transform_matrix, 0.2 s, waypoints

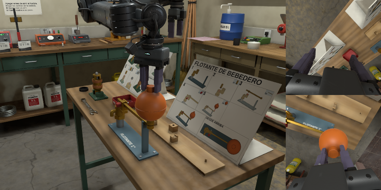R 429 -371 267, -1 1 -100, 100 0 -1, 35. L 272 170 361, 0 0 -100, 0 -100 0, 94. Base. Camera 762 -988 510, -47 80 -36, 86 51 0
right matrix: 0.000 1.000 -0.007 0.429 1.000 0.000 0.007 -0.371 0.007 -0.007 -1.000 0.267; gripper: 0.035
left matrix: 1.000 0.000 0.000 0.272 0.000 -1.000 0.000 0.170 0.000 0.000 -1.000 0.361; gripper: 0.094
base: 0.000 0.000 0.000

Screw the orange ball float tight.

right matrix: 0.006 1.000 -0.007 0.429 1.000 -0.005 0.007 -0.371 0.007 -0.007 -1.000 0.267; gripper: 0.000
